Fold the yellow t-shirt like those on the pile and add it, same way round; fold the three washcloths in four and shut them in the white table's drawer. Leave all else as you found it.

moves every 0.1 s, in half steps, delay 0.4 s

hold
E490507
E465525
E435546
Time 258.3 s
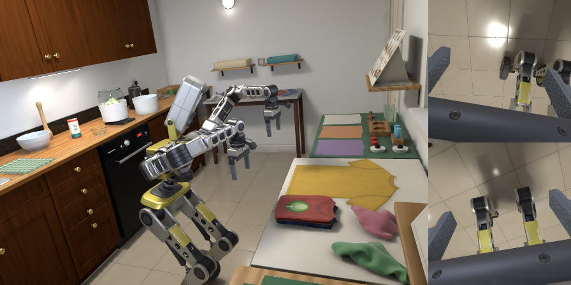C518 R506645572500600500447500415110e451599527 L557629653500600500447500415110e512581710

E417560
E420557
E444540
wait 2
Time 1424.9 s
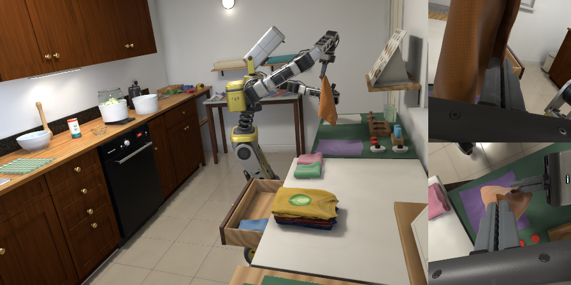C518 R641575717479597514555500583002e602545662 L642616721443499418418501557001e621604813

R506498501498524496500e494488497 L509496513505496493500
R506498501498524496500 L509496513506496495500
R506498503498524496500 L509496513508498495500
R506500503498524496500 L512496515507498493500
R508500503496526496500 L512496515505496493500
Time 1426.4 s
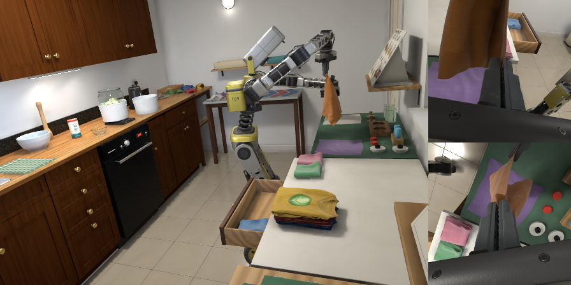C518 R646574719499599512596497527002e598538662 L651613732453522415413507550001e621593824

R508502503496532496500 L514494521507496491500
R508502503496532496500 L514494521509496491500
R508502503496534496500 L514494521509494493500
R508504503496536496500 L516494518507494493500
R508504503498534496500 L516494520507496491500
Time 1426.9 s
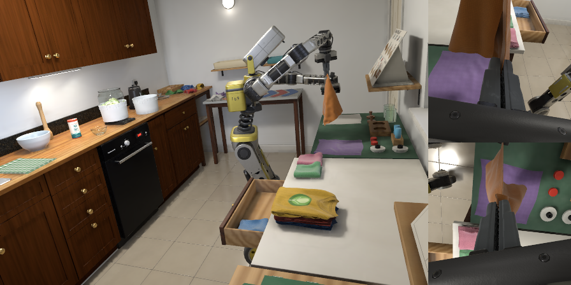C518 R648575720505600509600495500002e597535664 L654611737457530415412509547001e620589827

R510504503498534496500 L517492522509496491500
R510504503498536496500 L514492521509496491500
R509504505498536498500 L514492521507496491500
R508504503500538498500 L517492522507494491500
R508508503500538498500 L517492522509494491500
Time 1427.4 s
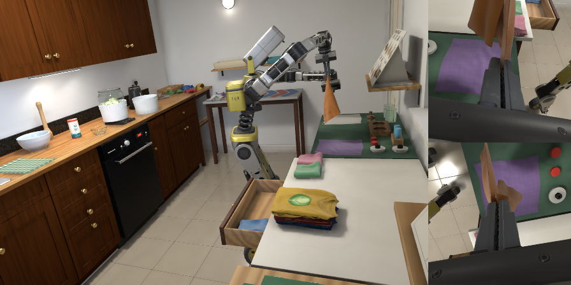C518 R651576721511599502594491466002e596533667 L659609743464540416411513544001e619585830

R508508503498536498500 L517492522509494491500
R510508503498536498500 L517492522509494491500
R511508505498538498500 L517492522509496491500
R511508505500538498500e498496522 L517490522509496491500
R509508505502538498500 L516490520509494491500
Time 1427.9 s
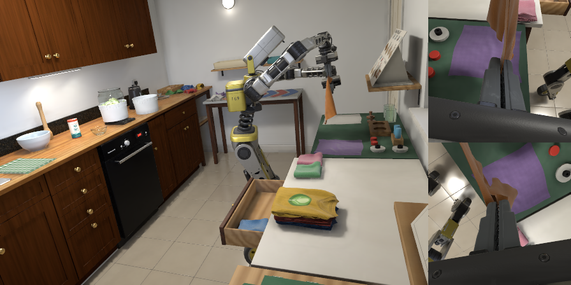C518 R653578722512599496576488436002e597532672 L663607749472549418410517541001e618581833

R509508505502538498500 L516492520509494491500
R511510505504538498500 L516492520509496491500
R511510505504536498500 L516492520509496491500
R511510505504536498500 L516492520509494491500
R511510507504536498500 L516492520509494491500
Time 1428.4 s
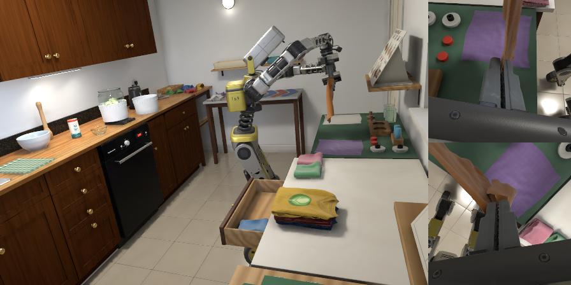C518 R656580723512599492548487413002e597532677 L668605755480558421410521538001e617577835

R509510507504534498500e502500516 L514492519507496491500
R504506504502520500500 L509494511
R502500502502506500500 L502498504502498498500
hold
R500500498500500500500
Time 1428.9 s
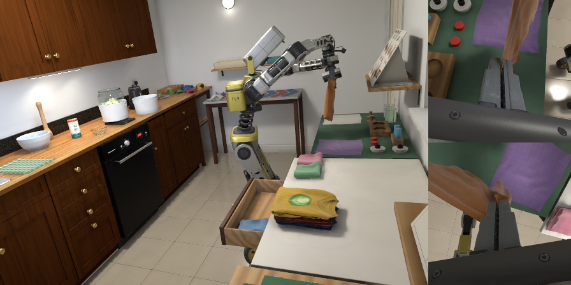C518 R659583725511599491515490402002e599533681 L672602760489566426410526536001e616573836

hold
hold
hold
hold
R504504504502516500500 L507498505502500496500
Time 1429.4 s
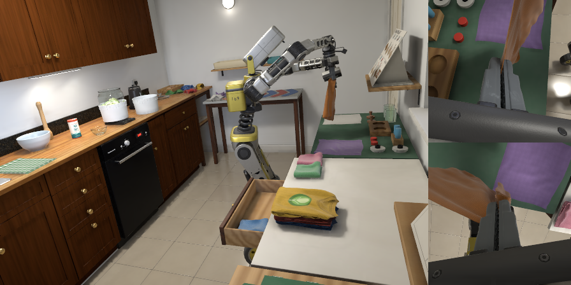C518 R659583725511599492509491401002e599533682 L673602761491567426411527536001e616572837

R509508507504530498500 L511494513505498493500
R509510509506534497500 L514492519507496491500
R509510507508534497500 L514492519507494491500
R511510507508534497500 L514494517509494491500
R511510507510532497500e501500506 L514494515509496493500
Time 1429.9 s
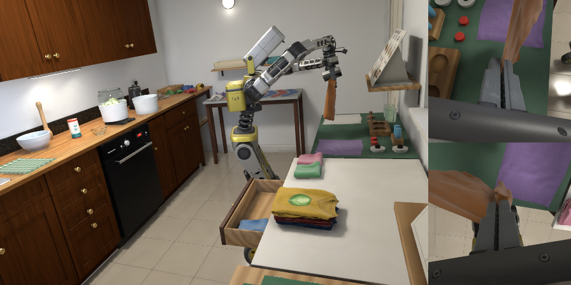C518 R660584725511599492501491400002e599533683 L674602762492568427411528536001e616572837

R511510509510530497500 L514494515507496493500
R509508509510530495500 L514494515507496491500
R509510507510530495500 L514494517507496491500
R509510507510530497500 L512494515507496493500
R509510507510530497500 L511496513507496493500
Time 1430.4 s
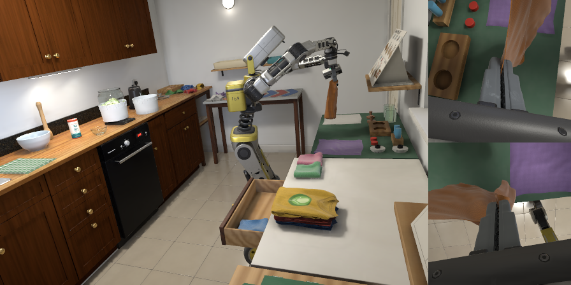C518 R663586727511599496470499405002e600535684 L678600766500574432412532535001e615569838

R511508509510528497500 L511496513507496491500
R509508507510526497500 L511496513507496491500
R509508507510526495500 L511496513505496493500
R509508505511526495500 L511496511505496493500
R509508507513524495500e502504484 L509496511505496493500
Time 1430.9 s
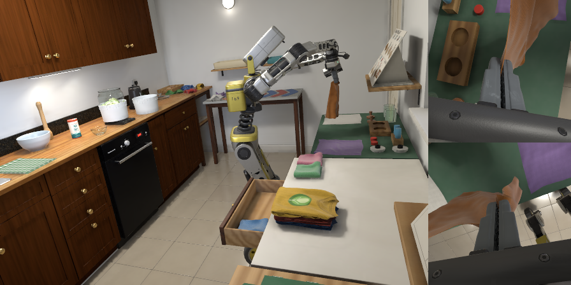C518 R665589730514599501444509417002e601535684 L681599770508578438413536534001e614567838

R509508507511522495500 L509498511507496493500
R509508507511522495500 L509498511507496493500
R507508507511522493500 L509498511505496493500
R507508505511522493500 L509498511505496493500
R507508507511522495500 L509498511505496493500
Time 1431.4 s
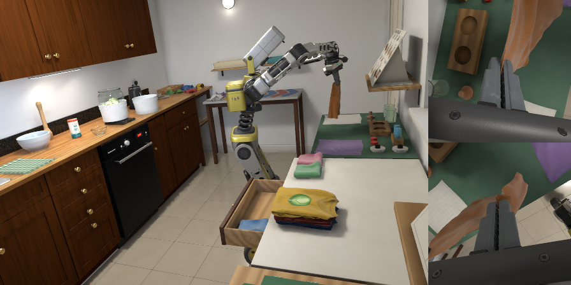C518 R668591732520598507427520434002e601536682 L684597773516580443414540533001e613565839

R509506507511520495500 L509498511506498495500
R509506505511520495500 L509498511506498495500
R507506505511520495500 L509498509505496493500
R507506507511520495500 L509498509505496493500
R507508507510520495500 L509498511505496493500
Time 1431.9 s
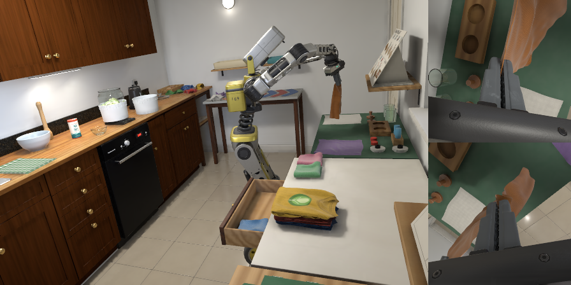C518 R670594733527595512417530453002e601535680 L687597776522582448416543532001e612564840

R507508505510520495500 L509498509505498493500
R507506505510518495500e494490505 L507498507506498495500
R504504504508510497500 L504500504
L502500502
R500500500500502500500
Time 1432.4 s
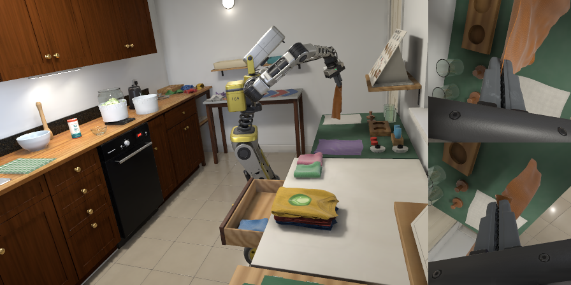C518 R672596735535592516411538473002e600535678 L689596779528583453417546532001e612563840

hold
hold
hold
hold
hold
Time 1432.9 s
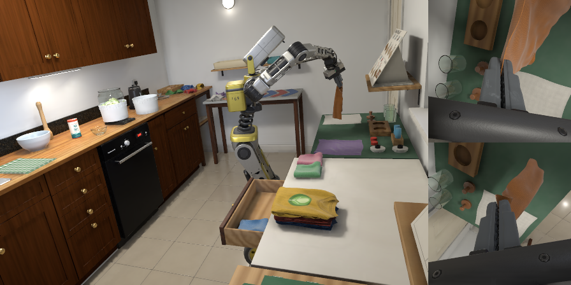C518 R673596736538591517410540481002e599533679 L690596780530584455418547532001e612562840

hold
hold
hold
hold
hold
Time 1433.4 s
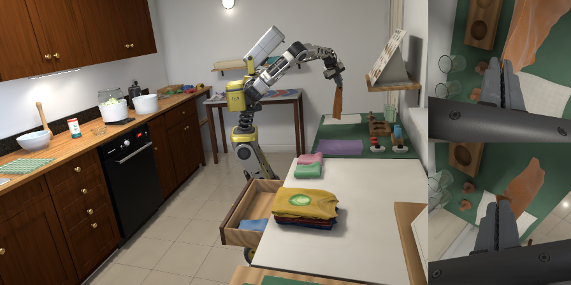C518 R673596736538591517411540481002e599533679 L690596780530584455418547532001e612562840

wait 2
R500500500502504500500
R500500498504508498500e499502490 L500500502
R500500496506512497500 L502500504
R500500496508514497500 L503498506500498498500
R499498494510518497500 L501500506
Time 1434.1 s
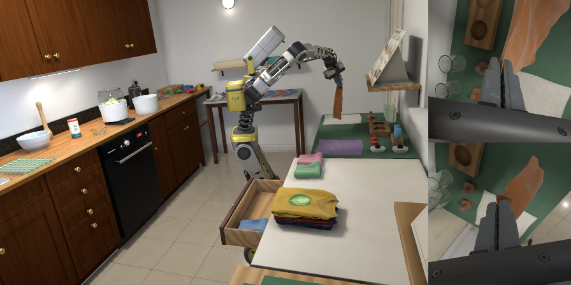C518 R673596736538591517411540481002e599533679 L690596780530584455418547532001e612562840

R497500494511520495500 L501500508
R497500494510520495500 L503500506e498492500
R497500494508518497500 L503500506
R500500496506512497500
R500500496506510499500 L501500506
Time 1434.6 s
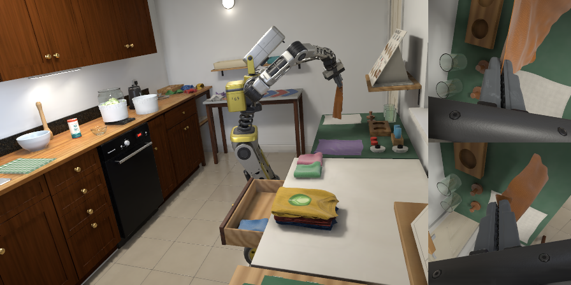C518 R672596735542589518410543495002e598532677 L690596781531584455418547531001e611562840

R500500496
R500500496500502500500
hold
hold
hold
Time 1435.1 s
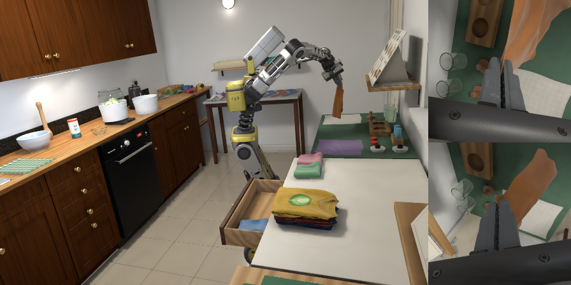C518 R672596734547586518412546511002e595529677 L691596782531584455418547532001e611561841

hold
hold
hold
hold
hold
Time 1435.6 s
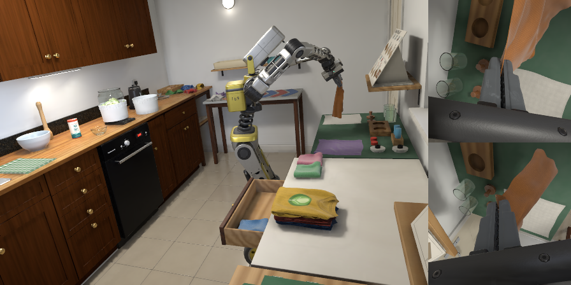C518 R672596734548586518412546512002e595529676 L691596782531584455418547532001e611561841

R498502496492502501500 L502500504
R498502496486504502500
R500500498480506502500
R500500496476506503500
R500502496470508503500
R500502496466510504500
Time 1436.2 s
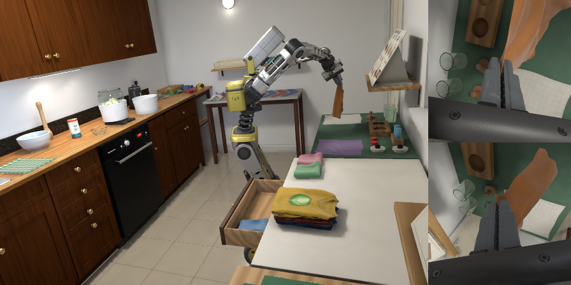C518 R672596734548586516412546512002e595529677 L691596782531584455418547532001e611561841

R498502498464510504500e509516561 L503502506502500500500
R498502496464510504500e512524555
R498500496468510503500e515530547
R498500498472508503500
R500502496478506502500e513526531
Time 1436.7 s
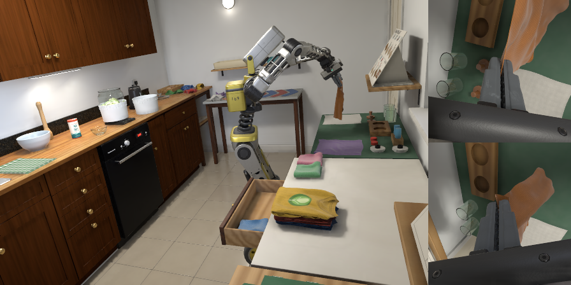C518 R672596734546589493412546507002e596529690 L691596782531584455418547532001e611561840

R500502496482506502500
L502500504
hold
hold
hold
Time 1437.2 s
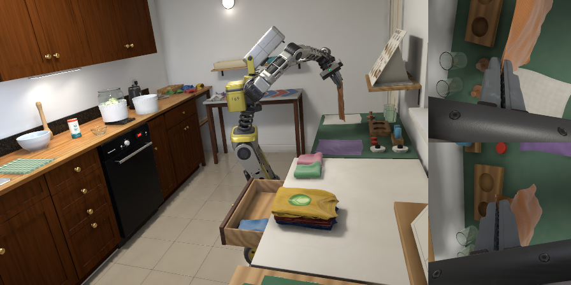C518 R672596734542585469411545502002e599535701 L691596782530584455418547532001e611562840

hold
hold
hold
hold
hold
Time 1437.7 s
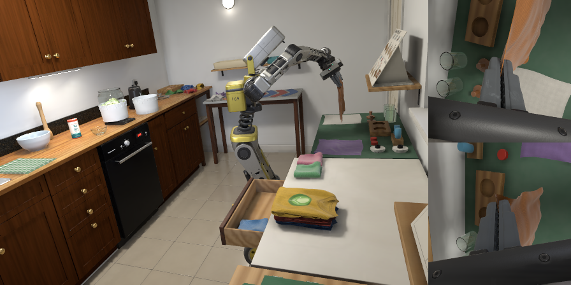C518 R672596733541583463411545502002e599537703 L691596782530584455418547532001e611562840

hold
hold
hold
R507504493496500498500e508510497 L510504501500498496500
R519508490495500494500e513516495 L520508496497498492500
